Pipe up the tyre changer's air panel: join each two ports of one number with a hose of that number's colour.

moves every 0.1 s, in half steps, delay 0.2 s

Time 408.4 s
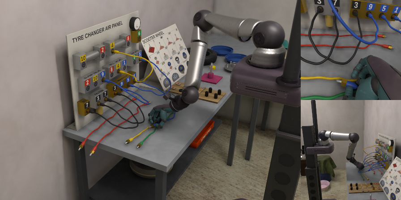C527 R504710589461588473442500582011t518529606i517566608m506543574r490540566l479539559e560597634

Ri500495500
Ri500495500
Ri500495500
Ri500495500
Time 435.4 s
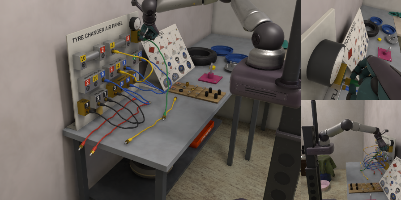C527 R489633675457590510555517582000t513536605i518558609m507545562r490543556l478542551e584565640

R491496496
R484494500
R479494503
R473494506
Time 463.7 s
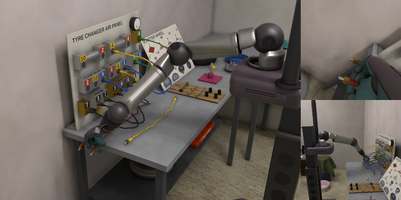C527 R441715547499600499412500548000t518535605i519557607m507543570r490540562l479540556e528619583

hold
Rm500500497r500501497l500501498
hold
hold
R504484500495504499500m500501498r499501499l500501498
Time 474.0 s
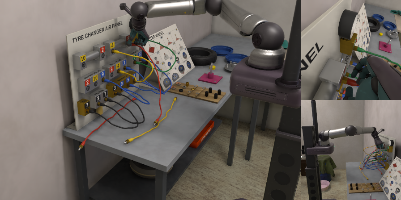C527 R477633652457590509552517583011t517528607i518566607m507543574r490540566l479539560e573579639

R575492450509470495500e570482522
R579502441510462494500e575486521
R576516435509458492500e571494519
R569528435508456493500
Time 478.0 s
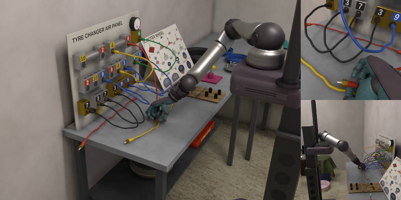C527 R506709597482591463410500544011t517528607i518566607m507543574r490540566l479539560e600610647

R497506499
R500506500
R502504499
hold
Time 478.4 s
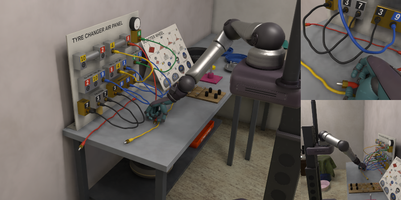C527 R504709598481591463410500544011t517528607i518566607m507543574r490540566l479539560e598610647

hold
Rl500500499
Rt500505500i500496500
hold
Ri500496500l500500501
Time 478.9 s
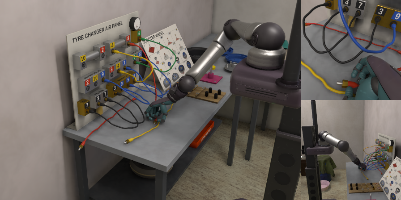C527 R505709598482591463410500544011t518528606i518566607m507543574r490540566l479539560e598611647

Ri501495500l500500501
hold
Rt499498500i500495500
Rt500500499i500498499
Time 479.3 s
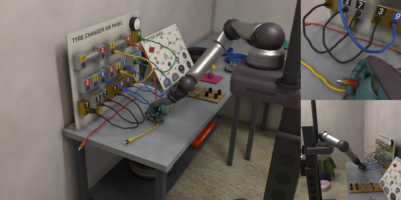C527 R505709598482591463410500544004t518533606i518560608m507543574r490540566l478539560e598611647

Rt500507497i501492496m500500498r500500498l500500498
Rt501514494i503488493m500500497r500500497l501500497
Rt501516493i503486492m500500497
Ri502486491m500500497r500500497l501501497
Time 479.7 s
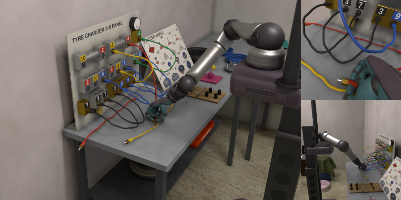C527 R505710598482591463410500544003t518533606i518558608m507543573r490540565l478539559e598611647

Rt501515492i500485491m500500497r500500497
Rm500500497l500500498
Rm500500497r500500497l500500498
hold
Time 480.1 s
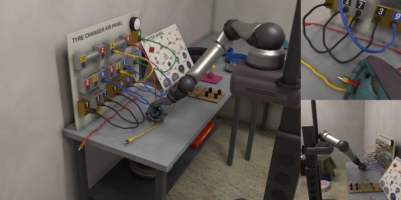C527 R505710598482591463410500544001t518535606i518558608m507543569r490540562l479540555e598611647

Rt501515491i503484490m500500497r500501497l500501498
hold
hold
R507482500t501516491m500501498r500501498l500501499e506486503
R517462502501504497500e513468506
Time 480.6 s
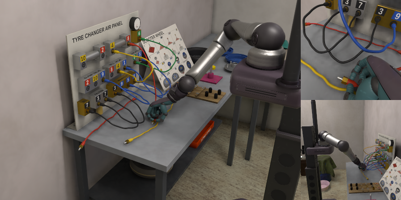C527 R505710598482591463410500544001t518535606i519557608m507543565r490541558l479540553e598611647

R539444503501512490500e513432511
R559438505501520481500m500501499r499501499l500501499
R571444507498528473500
R570452506496532470500
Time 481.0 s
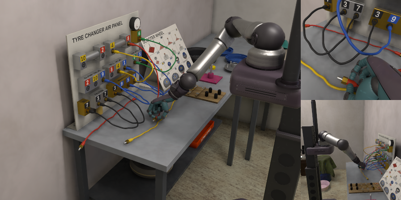C527 R507705598482591464411501546001t518535606i519558609m507544563r490542556l478541552e600606648

R563454501496534470500
R552450498496536470500e468408484
R535442493497538471500e460408479
R522434490498540473500e457416474
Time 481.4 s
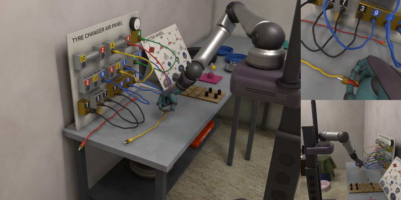C527 R518697599489593465421514559002t518535606i519557609m507545562r490542556l478542551e598589648

R508432482499542478500
R498434476499544482500
R486438469497546488500
R478442466499548491500
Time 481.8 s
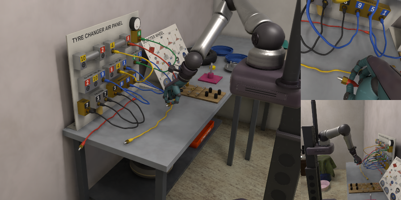C527 R524685598497594465442527577002t518535606i519557609m507545562r490542556l478542551e592574645

R468448461500548496500e439486475
R462452458504548500500e428494472
R451456452508546502500e415502466
R442460448512546505500
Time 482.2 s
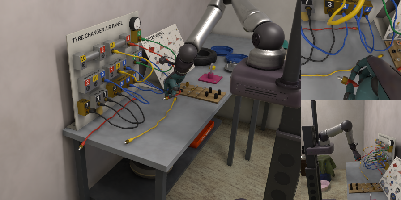C527 R520675593492594466468530590002t518535606i519557609m507545562r490542556l478542551e583567640

R431462448515544505500
R421464451518542508500
R410466464522540510500
R399468482527536514500
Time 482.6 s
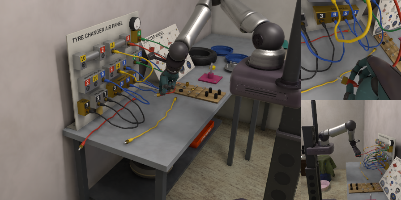C527 R510668585482595475494524597002t518535606i519557609m507545562r490542556l478542551e567568633

R389476509528532516500e418518430
R385484532527530519500
R390490557528528516500
R401490576531526514500
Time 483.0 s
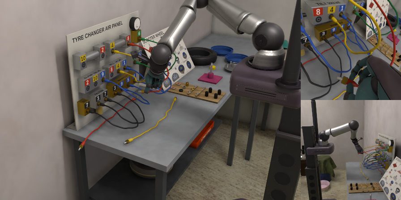C527 R492663582471596494515510598002t518535606i519557609m507545562r490542556l478542551e550568619

R424488597535528508500
R445486613533530504500
R458492619528530505500
R461502617520528507500e486538496
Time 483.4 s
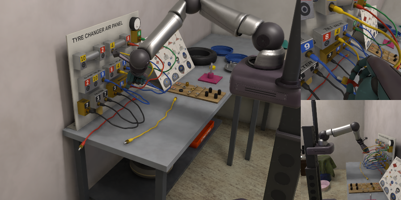C527 R474661594465592517531495595002t518535606i519557609m507545562r490542556l478542551e541572610

R460512595515520510500
R464518569509512508500
R475512537507504508500
R489506518
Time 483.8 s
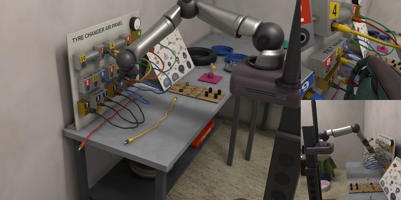C527 R466661614466587535547483587001t518535606i520557609m507545562r490542556l478542551e539577609

hold
hold
hold
hold
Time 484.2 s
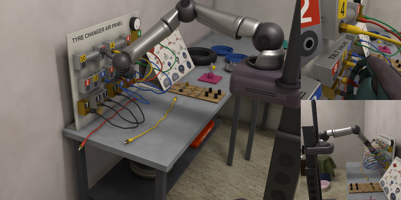C527 R462663619465585538549482585001t518535606i520557609m507545562r490542556l478542551e537580608

hold
R504498500
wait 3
R502496503497504495500
R501496502492508491500
R499496503
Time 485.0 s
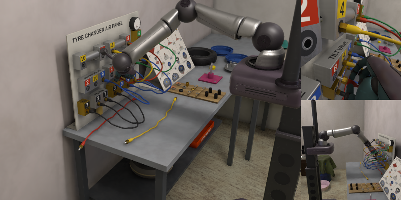C527 R463663619464585538549482585001t518535606i520557609m507545562r490542556l478542551e538580608

R497498502
R496498505499502498500
R494498506
R494498506
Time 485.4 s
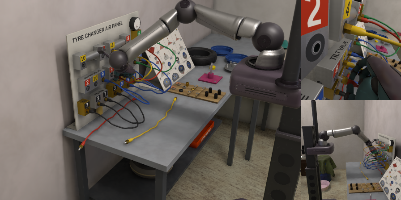C527 R462663620469588537552483584001t518535606i520557609m507545562r490542556l478542551e537581607

R494496506501500502500
R496494505502498503500
R498490504503498505500
R496488505504498507500
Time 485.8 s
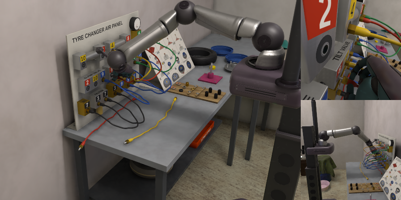C527 R461663620470588537552483584001t517535606i520557609m507545562r490542556l478542551e536582607

R495486503505500509500
R490486506
R486490508
R481492511t505516491r500501500
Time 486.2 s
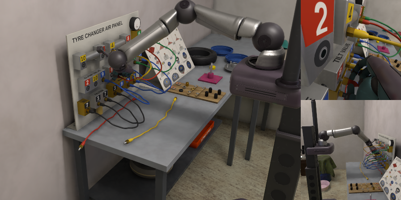C527 R460661621466586539552483584001t516535606i519558609m507545562r490542556l478542551e536581607

R481496511
R477494513
R476496514t503516491
R480494509501498502500
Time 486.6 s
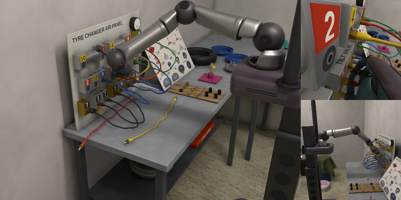C527 R458661622466586539552483584001t516535606i519558609m507545562r490543556l478542551e536582606

hold
R490494506
R500496504
R505496501
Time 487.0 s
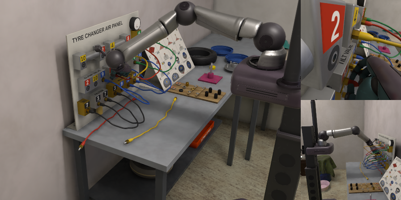C527 R458661622466586539552482583001t516535606i519558609m507545562r490543556l478542551e535583605

R509496499
R509496499
hold
hold
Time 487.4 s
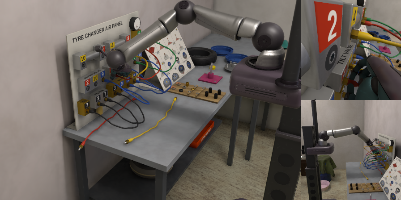C527 R458661622465585539552483584001t517535606i519558609m507545562r490543556l478542551e536582606

hold
Rt501508496i501491495
Rt500500499i500500499
Rt500498500i500502500
Rt500496500i500505500
R504498500t500492501i499510500m500499503r500499502l500499501
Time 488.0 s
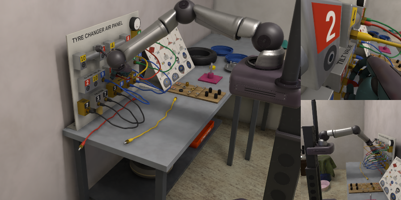C527 R458661622465585539552483584002t517535607i520558609m507545562r490543556l478542551e536581606

Ri499507499m500499506r500500504l501498505
Rt500498500i498503499m500500507r500499504l500498503
Rt500501499m500500506r500498506l501498505
Rm500500506r500498505l501499504
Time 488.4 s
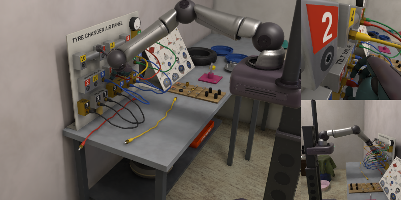C527 R459660621465585539552483584013t517527607i519566609m507544565r490542558l478541552e536581606

Rr500499504l501499504
Rr500500502
Rr500500502
R507494496l500500501
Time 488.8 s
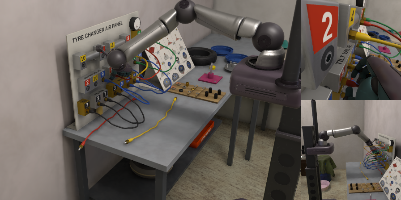C527 R459660621465585539552483584012t517528606i517566608m507544573r490540564l479539558e536581606

R515488487499500498500
R520480463499494494500
R520474435497484490500
R509474412497474488500
R495482399497464488500
